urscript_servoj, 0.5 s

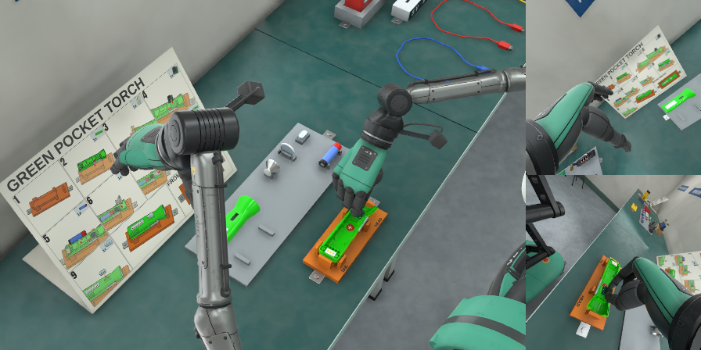R joints 66 51 -76 101 105 -59 -59, 425 -84 67, -1 7 -100, -12 99 7, 2, tips 15 33 125, 16 56 126, 6 44 66, -10 42 58, -21 41 53. L joints 76 44 -32 99 54 -105 30, 548 257 374, 0 0 -100, -100 0 0, 96, tips 15 12 123, 21 -106 124, 4 -106 125, -12 -107 122, -28 -104 102. Torso joints 271. Camera 47 624 1157, 41 -47 -79, -75 -66 1
servoj([1.1579, 0.8860, -1.3339, 1.7699, 1.8351, -1.0304, -1.0337]) # right
rq_move(250) # right
set_thumb([0.015, 0.033, 0.125]) # right
set_index([0.016, 0.056, 0.126]) # right
set_middle([0.006, 0.044, 0.066]) # right
set_ring([-0.010, 0.042, 0.058]) # right
set_little([-0.021, 0.041, 0.053]) # right
servoj([1.3265, 0.7718, -0.5556, 1.7361, 0.9496, -1.8359, 0.5283]) # left
rq_move(0) # left
set_thumb([0.015, 0.012, 0.123]) # left
set_index([0.021, -0.106, 0.124]) # left
set_middle([0.004, -0.106, 0.125]) # left
set_ring([-0.012, -0.107, 0.122]) # left
set_little([-0.028, -0.104, 0.102]) # left
set_torso([0.271])

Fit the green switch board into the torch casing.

servoj([1.1343, 0.8727, -1.3418, 1.7486, 1.8191, -1.0144, -1.0581]) # right
rq_move(255) # right
set_thumb([0.016, 0.040, 0.123]) # right
set_index([0.017, 0.048, 0.123]) # right
set_ring([-0.010, 0.041, 0.058]) # right
